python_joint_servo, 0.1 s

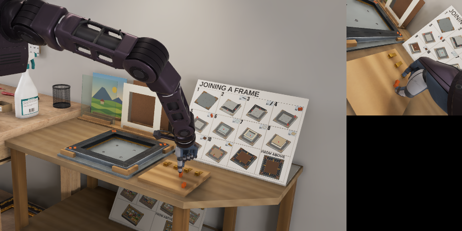R joints 49 78 -99 80 -27 10 104, 394 -439 42, 0 0 -100, 95 32 0, 19, tips 12 18 105, 13 61 106, 5 36 62, -8 34 55, -18 33 50. Torso joints 831. Base. Camera -679 -1005 585, 83 47 -29, 51 -86 6
arm.servo_j([0.858, 1.363, -1.726, 1.395, -0.465, 0.182, 1.815])
arm.gripper.move(0.019)
arm.move_thumb(0.012, 0.018, 0.105)
arm.move_index(0.013, 0.061, 0.106)
arm.move_middle(0.005, 0.036, 0.062)
arm.move_ring(-0.008, 0.034, 0.055)
arm.move_little(-0.018, 0.033, 0.050)
torso.move(0.831)
base.move(0.000, 0.000, 0.000)

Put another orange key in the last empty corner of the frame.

arm.servo_j([0.786, 1.341, -1.656, 1.354, -0.416, 0.207, 1.740])
arm.gripper.move(0.011)
arm.move_thumb(0.012, 0.023, 0.105)
arm.move_index(0.013, 0.054, 0.106)
arm.move_middle(0.005, 0.037, 0.061)
arm.move_little(-0.017, 0.033, 0.050)
